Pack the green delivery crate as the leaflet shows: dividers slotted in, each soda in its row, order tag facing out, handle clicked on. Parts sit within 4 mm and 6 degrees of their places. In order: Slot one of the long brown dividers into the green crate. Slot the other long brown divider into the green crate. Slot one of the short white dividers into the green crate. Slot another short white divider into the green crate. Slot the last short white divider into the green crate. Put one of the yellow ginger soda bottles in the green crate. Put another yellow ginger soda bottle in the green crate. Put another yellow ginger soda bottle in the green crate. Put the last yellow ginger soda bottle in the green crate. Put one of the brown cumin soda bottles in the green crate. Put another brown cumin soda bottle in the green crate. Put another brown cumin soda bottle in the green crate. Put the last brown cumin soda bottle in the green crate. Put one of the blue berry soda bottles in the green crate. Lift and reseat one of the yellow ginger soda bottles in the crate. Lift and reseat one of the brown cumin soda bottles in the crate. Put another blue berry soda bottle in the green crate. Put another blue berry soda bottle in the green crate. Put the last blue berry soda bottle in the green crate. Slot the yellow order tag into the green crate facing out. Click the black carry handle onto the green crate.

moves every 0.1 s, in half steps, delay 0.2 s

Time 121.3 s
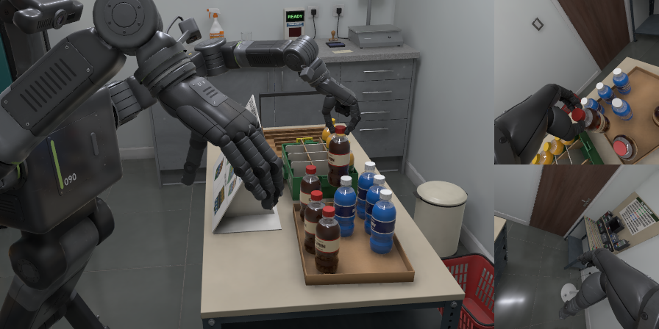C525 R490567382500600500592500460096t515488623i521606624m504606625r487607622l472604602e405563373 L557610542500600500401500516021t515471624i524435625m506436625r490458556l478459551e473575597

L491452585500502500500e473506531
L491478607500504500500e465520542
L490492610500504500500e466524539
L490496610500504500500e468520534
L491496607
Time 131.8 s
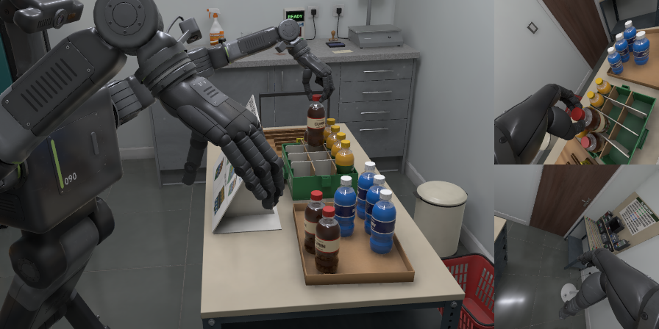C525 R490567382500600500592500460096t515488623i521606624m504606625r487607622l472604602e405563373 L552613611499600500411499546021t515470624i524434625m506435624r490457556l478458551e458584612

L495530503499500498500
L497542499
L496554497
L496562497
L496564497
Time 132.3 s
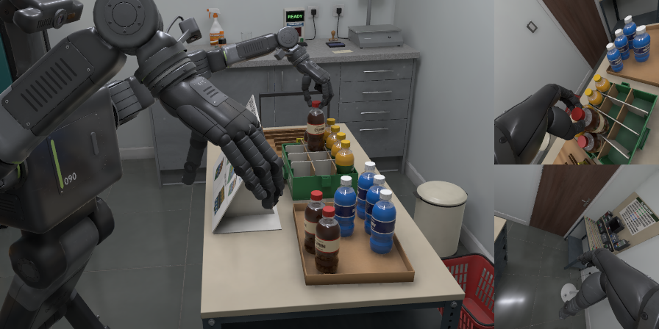C525 R490567382500600500592500460096t515488623i521606624m504606625r487607622l472604602e405563373 L552620612501600500411501546021t515470624i524434625m506435624r490457556l478458551e456586613

L497560499
L496546500
L497532499
L496518497
L496508497
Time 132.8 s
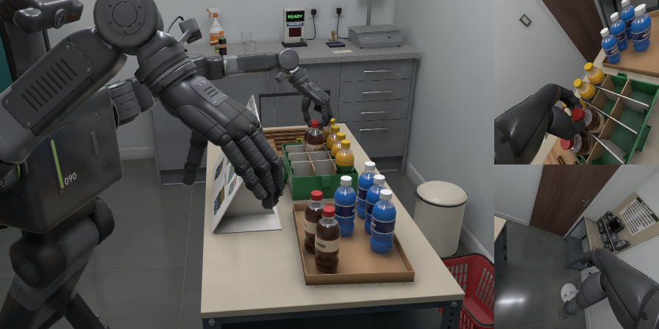C525 R491567382500600500592500460096t515488623i521606624m504606625r487607622l472604602e405563373 L552637612500600500411501546021t515470624i524434625m506435624r490457556l478458551e455589614

hold
hold
L497500499t500492498i499505499m500504499
Lt500497500i500502500m500501500
L497498499t500501500i500499500m500499500
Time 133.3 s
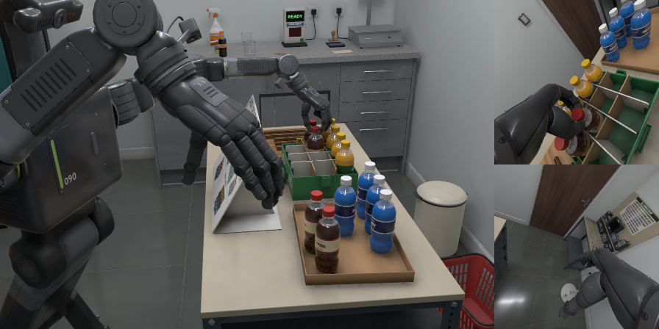C525 R490567382500600500592500460096t515488623i521606624m504606625r487607622l472604602e405563373 L552640611501600500411501546021t515470624i524434625m506435624r490457556l478458551e455589615

L497492499t500501500i500498500m500499500
L497472499t500502500i500498500m500498500
L496448493t500502500i500497500m500498500
L490438467t500506500i500495500m500494500r500501501l500501501
L487442437500502500500t500507500i500495500m500494500r500501502
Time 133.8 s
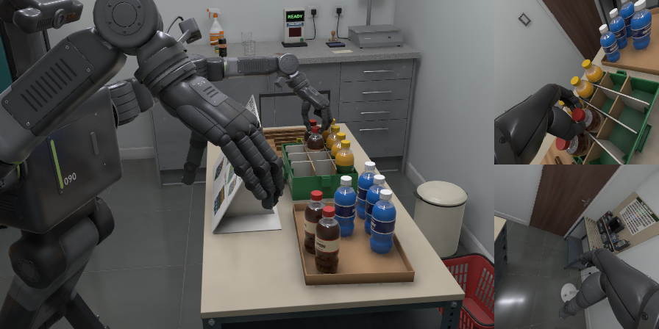C525 R490567382500600500592500460096t515488623i521606624m504606625r487607622l472604602e405563373 L552638612501600500411501546025t515472624i524432625m506432625r490457556l478458551e455589614

L484464414500504500500t500506500r500502506l501502505
L484486401r500501504l501501503
L483498394501504502500r500501507l501501506
L482498393r500501505
L481498395500504500500r500501503
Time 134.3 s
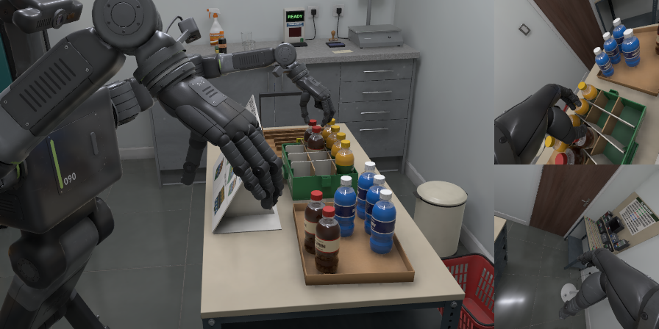C525 R490567382500600500592500460096t515488623i521606624m504606625r487607622l472604602e405563373 L549628595501600500412501547039t515480624i524426625m506426625r490459560l478460555e452589616

L481498395r500500502l500500502
L481498394498504501500r500500501
Re500502500 L481498394e525484483
L481496395500504500500
L483494394
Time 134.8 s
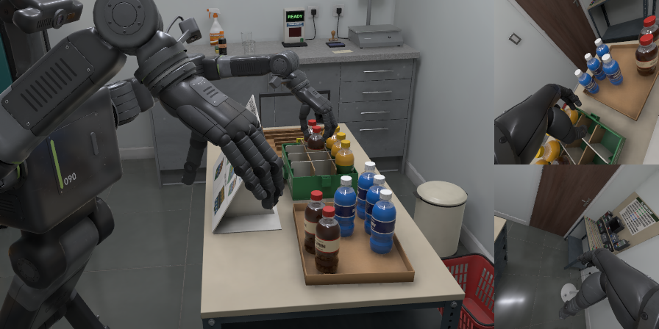C525 R490567382500600500592500460096t515488623i521606624m504606625r487607622l472604602e405563373 L545628567500600500414500550039t515480624i524426625m506426625r490460566l479461560e456588614

L481500395500504500500
L481500394
L481498395500504500500
L481496395500504500500e545478455
L480496396500504500500e546472448
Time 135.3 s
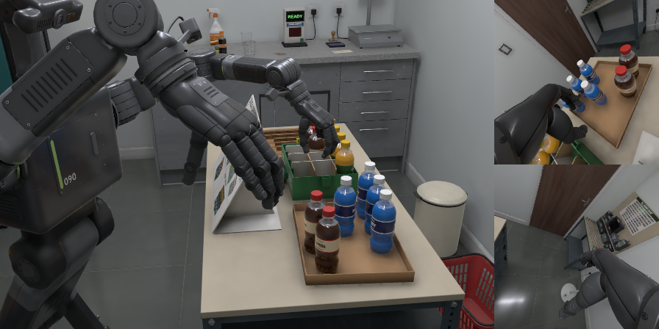C525 R491567382500600500592500460096t515488623i521606624m504606625r487607622l472604602e405563373 L542628539500600500415500553039t515480624i524426625m506426625r490460566l479461560e465584607

L480496396
L481502404500504500500
L484508414
L489518441
L493526468
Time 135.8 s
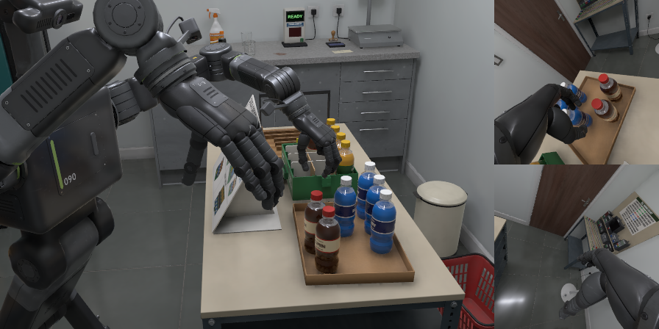C525 R490567382500600500592500460096t515488623i521606624m504606625r487607622l472604602e405563373 L537628511500600501417499556039t515480624i524426625m506426625r490460566l479461560e478578593

L496520488
L496506497
hold
hold
L499522503497500499500t500498500i500503500m500502500
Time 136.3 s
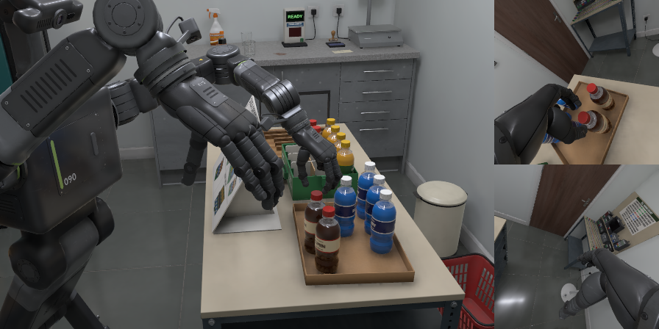C525 R490567382500600500592500460096t515488623i521606624m504606625r487607622l472604602e405563373 L536633502500600501417499556039t515480624i524426625m506426625r490460566l479461560e482578587

L500544504t500492500i500509500m500508500e501512502
L497540504t500489500i500512500m500511500
L498518501t500490500i500506500m500510500
Lt500497500i499505499m500504500
Li499503499m500500499
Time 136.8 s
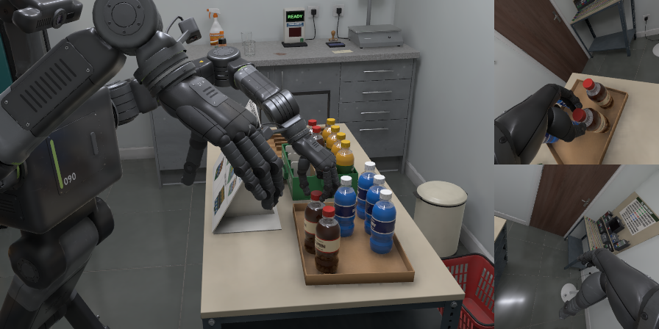C525 R490567382500600500592500460096t515488623i521606624m504606625r487607622l472604602e405563373 L536640503500600499417500556025t515473624i524434626m506433625r490460566l479461560e482580587

Lt501492497i499506498m500502498r500500498l500500498
Lt502486496i499507498m500505498r500500497l501500497
Lr500500497
Li499508498m500506498r500500497l501499497
Lr500500497
Lr500500497l500500498
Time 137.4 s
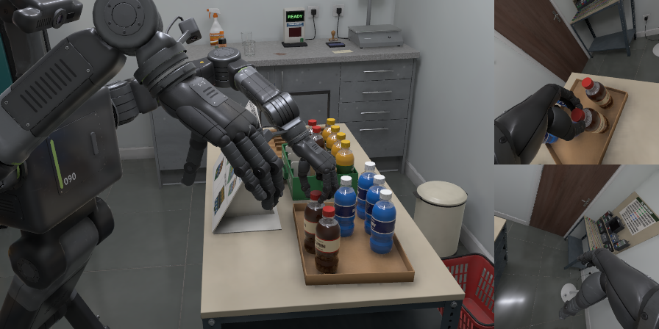C525 R490567382500600500592500460096t515488623i521606624m504606625r487607622l472604602e405563373 L536641503500600499417500556021t515471624i524436625m506435625r490460563l479461557e482581587

Lt501487496i498508498r500500497l500500498
hold
Lr500499497l500499498
L496500502
hold
Lr499499499l500499498
hold
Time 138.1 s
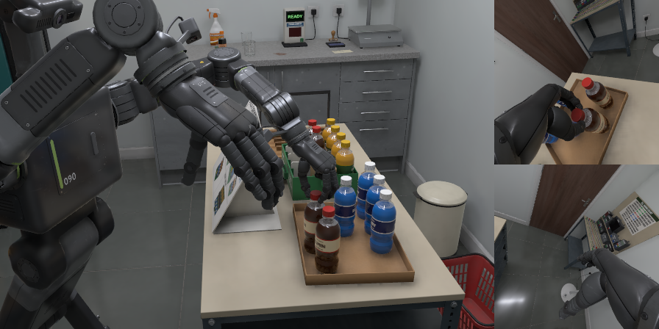C525 R490567382500600500592500460096t515488623i521606624m504606625r487607622l472604602e405563373 L536641503500600499417501556020t515471624i524436626m506436625r490459557l479459552e482581587

hold
L498476501t502487497r500498499
L498450501503500501500
L500416500
L498396501
L498386505e491460500
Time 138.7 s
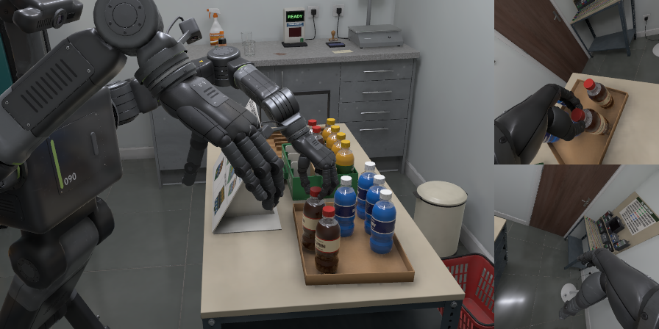C525 R491568382500600500592500460096t515488623i521606624m504606625r487607622l472604602e405563373 L536637503500600500417500556021t515471624i524436626m506436625r490457556l478458551e482579588

L501392515e488462504
L507418546e481482521
L512448579e471502541
L517476601e464518554
L518488607e463522552
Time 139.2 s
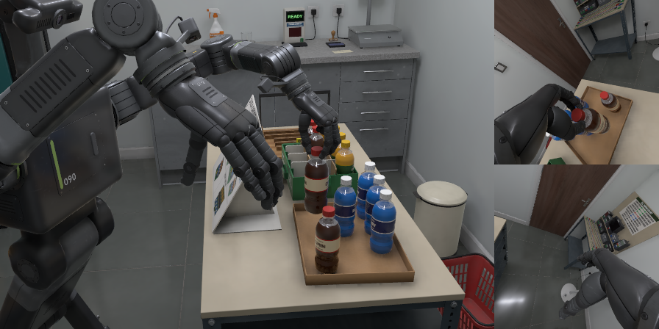C525 R490567381500600500592500460096t515488623i521606624m504606625r487607622l472604602e405563373 L537611507500600500417500556021t515471624i524436626m506436625r490457556l478458550e478572590

L518496607e463524547
L517496606e463524543
L518496603500498500500e467522537
L518496603e469518531
L517496606
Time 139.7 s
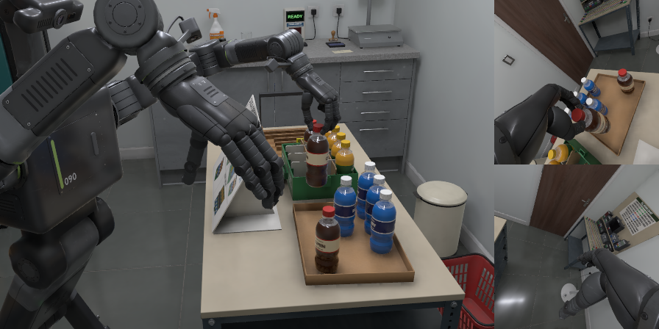C525 R490567382500600500592500460096t515488623i521606624m504606625r487607622l472604602e405563373 L542608536500600500417500556021t515471624i524436626m506436625r490457556l478458550e468577603

L517496606
L517494606
L516496604
L518494603
L518496603
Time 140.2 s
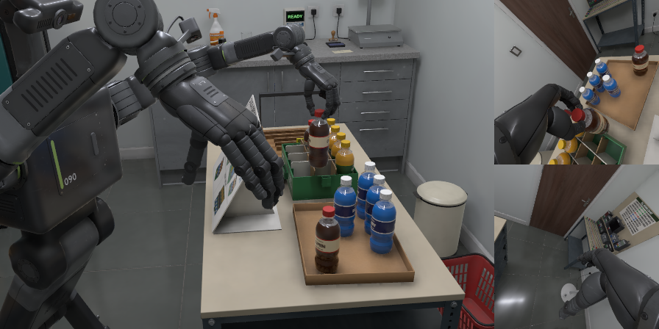C525 R490567382500600500592500460096t515488623i521606624m504606625r487607622l472604602e405563373 L547609564500600500417500555021t515471624i524436626m506436625r490457556l478458550e461582610

L516500595500498500500
L513506585
L508516561
L504524534
L500516513
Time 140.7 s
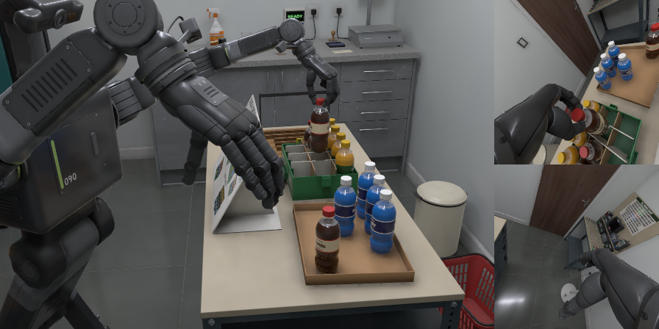C525 R491567382500600500592500460096t515488623i521606624m504606625r487607622l472604602e405563373 L552610591499600499416500555021t515471624i524436626m506436625r490457556l478458550e460584611

L496502502
L496496497502500499500
hold
hold
L496502497499500498500
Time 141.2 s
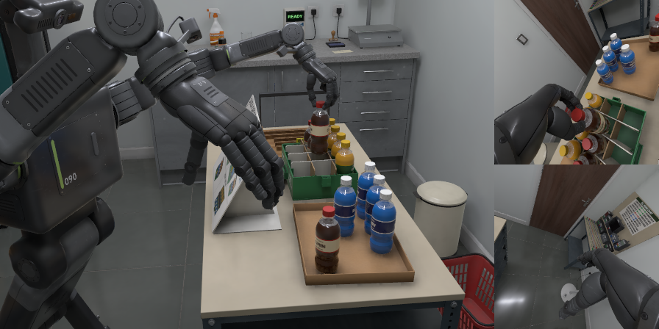C525 R490567382500600500592500460096t515488623i521606624m504606625r487607622l472604602e405563373 L553614596499600500416500555021t515471624i524436626m506436625r490457556l478458550e460584611

L495510494498500496500
L494526496
L495540498
L495556498
L497564499
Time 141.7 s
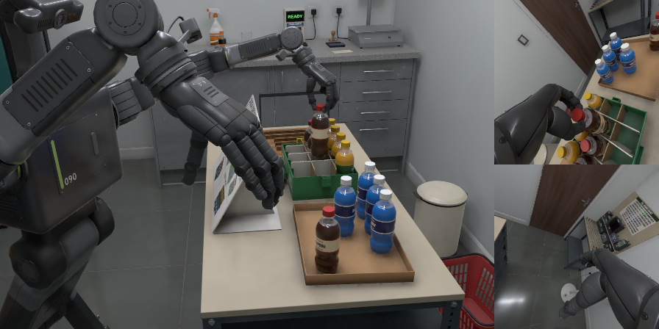C525 R491567382500600500592500460096t515488623i521606624m504606625r487607622l472604602e405563373 L553617595501600500416501555021t515471624i524436626m506436625r490457556l478458550e458586612

L497564499
L497558499
L496546497
L496534500
L496518500
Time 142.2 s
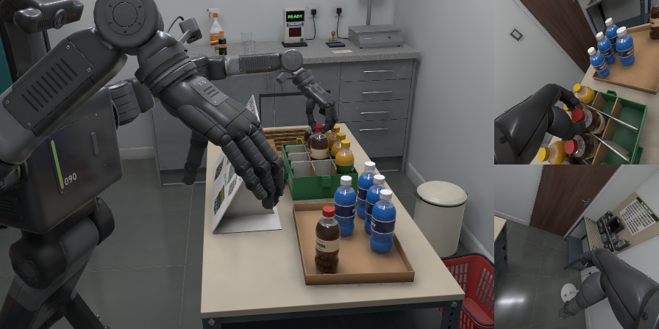C525 R491567382500600500592500460096t515488623i521606624m504606625r487607622l472604602e405563373 L553634595501600500416501555021t515471624i524436626m506436625r490457556l478458550e456589613

L497508499
hold
Lt501487496m499505499
hold
hold
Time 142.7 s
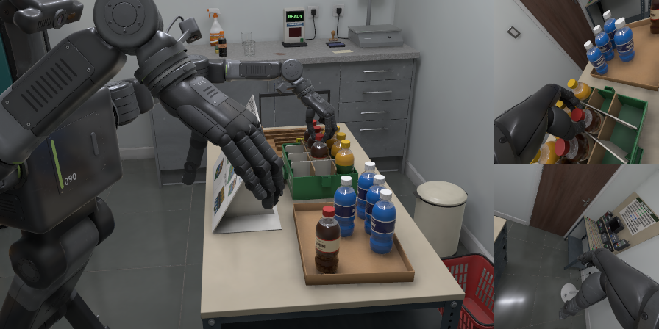C525 R490567382500600500592500460096t515488623i521606624m504606625r487607622l472604602e405563373 L553640595501600499416501555020t515471624i524436626m506436625r490457556l478458550e456590614

L497500499t501493499i500504499m500502499
Lt501500500i501500500m501500500
L495500498t500501500i500499500m501499500
Lt500501500i499498500m500498500
L497498499t500502500i499498500m500497500
L497490499t500503500i500497500m500497500
L497468499t500508500i500491500m500492500r500502504l500501503
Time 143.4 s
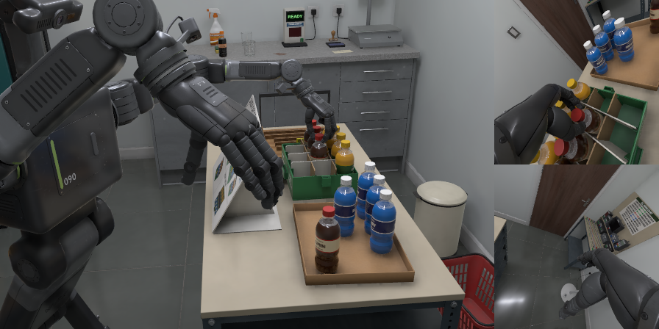C525 R490567382500600500592500460096t515488623i521606624m504606625r487607622l472604602e405563373 L552641595501600500416501555024t515473624i524435626m506434625r490457556l478458550e456590614

L496446493t500506500m500494500r500501503
L494438465r500502506l501502506
L489444434m500499500r500500504l500501503
L487464411r500500504
L485486398r500500502l500500502
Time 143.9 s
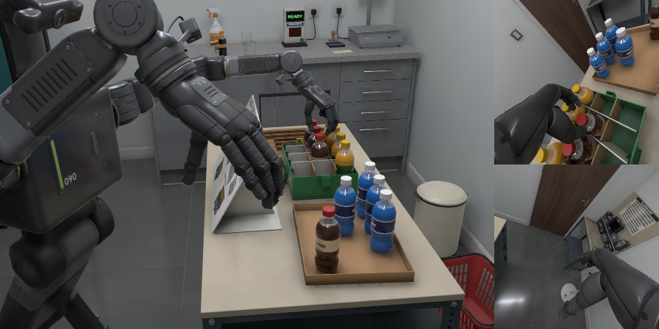C525 R490567382500600500592500460096t515488623i521606624m504606625r487607622l472604602e405563373 L552632592501600499416501555039t514480624i524425626m506426625r490458560l478460554e456589614

L485496394i500501499r500500502
L484498392
L485498394r500501501l501500502
L484498392r500501501e530484474
L484498392r500501501e537482471
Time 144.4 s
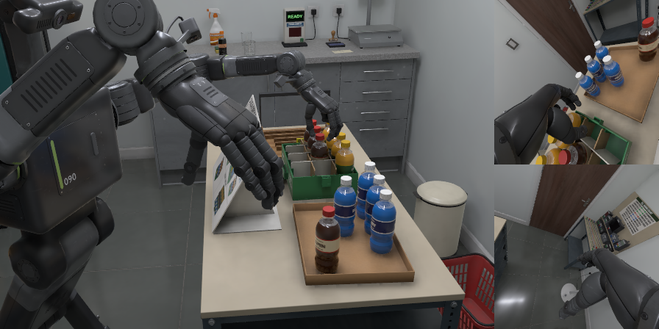C525 R490567382500600500592500460096t515488623i521606624m504606625r487607622l472604602e405563373 L549628566501600500416501555040t514481624i524426625m506426625r490459564l478460558e459588612

L484496392500500500500
L484498392
L484498392
L483498394
L483498394
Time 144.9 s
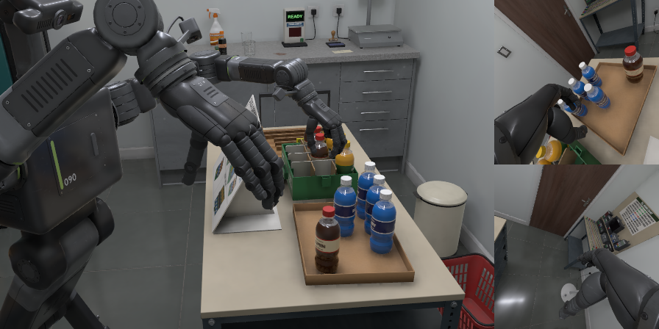C525 R490567382500600500592500460096t515488623i521606624m504606625r487607622l472604602e405563373 L546628537501600500416501555040t515481624i524426625m506426625r490460566l479460559e469584604

L485498394
L484496392e544480436
L482498393e544478427
L483498394500500500500
L485502402
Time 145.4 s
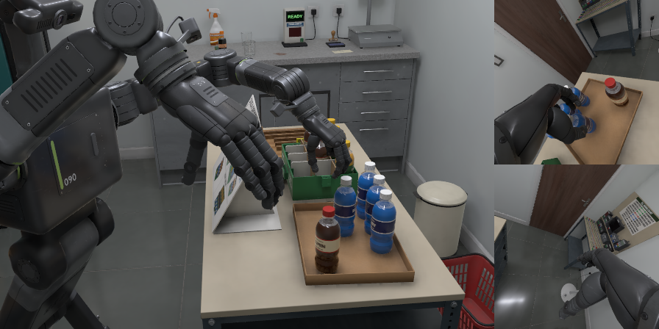C525 R490567382500600500592500460096t515488623i521606624m504606625r487607622l472604602e405563373 L543628509500600500416500555040t515481624i524426625m506426625r490460566l479460559e481581589

L489506414
L489518438500502500500
L494528465
L496518488
hold
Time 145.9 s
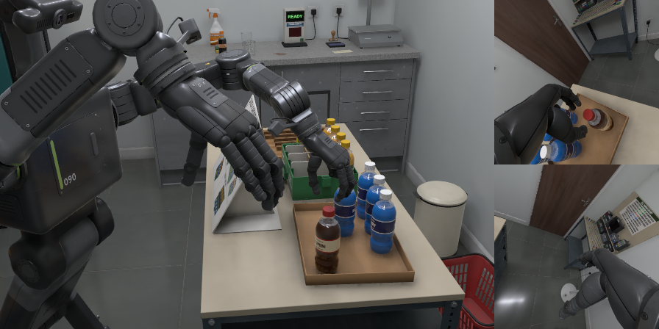C525 R490568381500600500592500460096t515488623i521606624m504606625r487607622l472604602e405563373 L540631485500600500416500555040t515481624i524426625m506426625r490460566l479460559e489579572

hold
L498498501
L498502501t500497500i500501500m500503500
L500524504t500492500i500507500m500508500e500502500
L499542507t500488500i500511500m500512500e501512502
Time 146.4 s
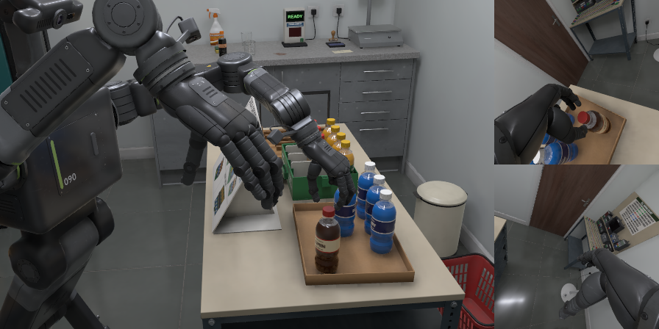C525 R490567382500600500592500460096t515488623i521606624m504606625r487607622l472604602e405563373 L540633483500600500417500555040t515481624i524426625m506426625r490460566l479460559e490580570

L499536507i500510500m500505500
L499518503t500496500i500504500m501500500
Lt501498499i499500500m500502499
L496502502t501492497i499502499m500506498r500500498l500500498
Lt501491497i499503499r500500497
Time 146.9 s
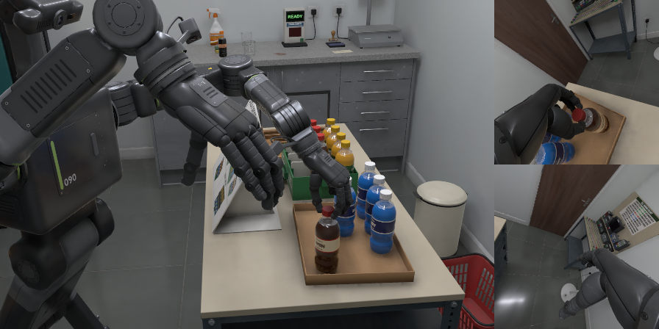C525 R490567382500600500592500460096t515488623i521606624m504606625r487607622l472604602e405563373 L541640484500600500417500555023t514472625i524435625m506434625r490460566l479460559e490583571

Li499504499r500500497l501500497
Lt501491498i499505499m500506498r500500497
Lr500500497l501499498
Lr500500497l500500498
Lt501490498r500500497l500500498
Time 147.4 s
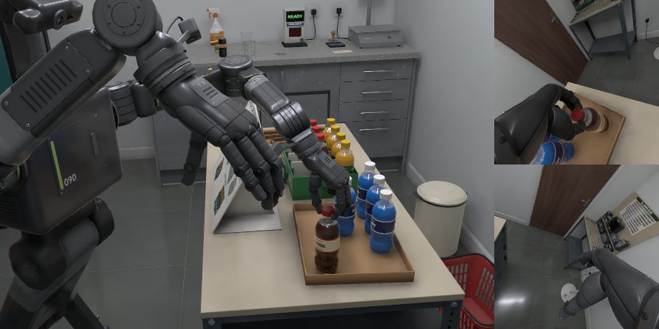C525 R490567382500600500592500460096t515488623i521606624m504606625r487607622l472604602e405563373 L540641484500600500417500555021t515471624i523435625m507435625r490460562l479460556e490583571

L498494501m499506498l500500498
L498474501t501489497r500499498l500499498
L498448501498500501500r500499498l500499498
L498414501t501487496i499506498m500507497
L498392501r500499499l500499499e493454499
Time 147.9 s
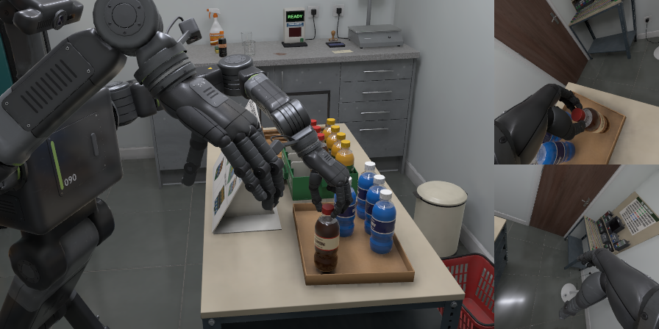C525 R491568382500600500592500460096t515488623i521606624m504606625r487607622l472604602e405563373 L541638484500600500417500555021t515471624i523435625m506435625r490459558l479459553e490582571

L497382499l500499499
L497380499m500507498r499499499
L497384499
L500388504
L504400530e487462504
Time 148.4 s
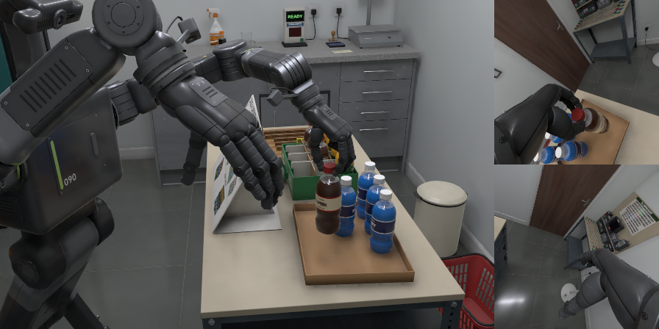C525 R490567382500600500592500460096t515488623i521606624m504606625r487607622l472604602e405563373 L540610484500600499417500555021t515471624i523435625m506435625r490458556l478458551e488572570

L505420560
L511450589500498500500
L513480607
L514496614500498500500
L515498611t500488497r500499500e469518564
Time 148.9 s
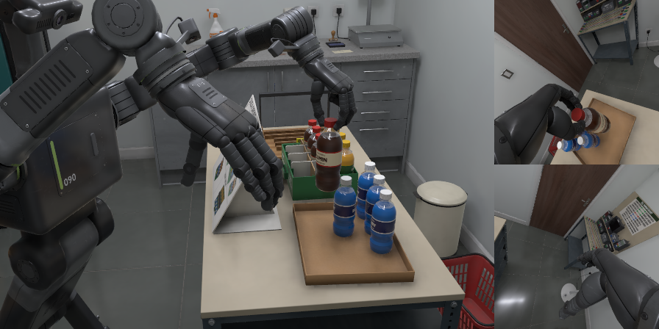C525 R490567381500600500592500460096t515488623i521606624m504606625r487607622l472604602e405563373 L542591498500600499416500555021t515471624i523435625m506435626r490458556l478458551e485565575

L514496609e469516558
L513494607e469520554
L513498607500498500500e472522547
L513500607e470520544
L513506607e472520538
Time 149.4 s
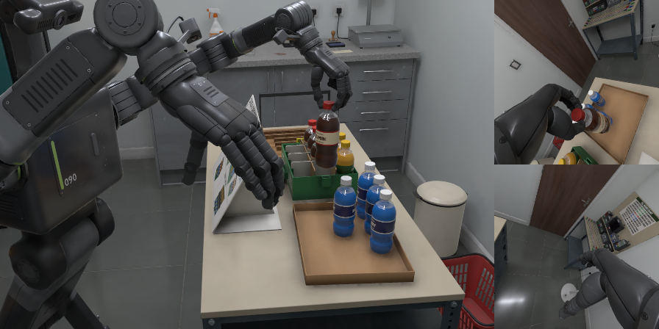C525 R490567382500600500592500460096t515488623i521606624m504606625r487607622l472604602e405563373 L547591528500600499416500554021t515471624i523435625m506436625r490457556l478458551e476571592

L512512610502498499500e473520536
L513518607
L511522604
L511526604500498500500
L511530598
